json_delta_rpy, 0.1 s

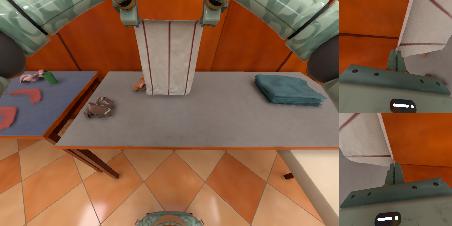R 762 -135 1202, 85 1 -53, 53 -2 85, 2. L 763 130 1202, 85 0 -53, -53 0 -85, 2. Base. Head 0 48. Camera 181 0 1287, 67 0 -74, 0 -100 0

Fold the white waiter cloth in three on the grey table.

{"right": {"position": {"x": -0.5, "y": -0.1, "z": -3.8}, "rotation": {"roll": -0.2, "pitch": 0.3, "yaw": -0.2}, "grip": 0.00}, "left": {"position": {"x": -0.4, "y": 0.0, "z": -3.8}, "rotation": {"roll": 0.0, "pitch": 0.2, "yaw": -0.1}, "grip": 0.00}}
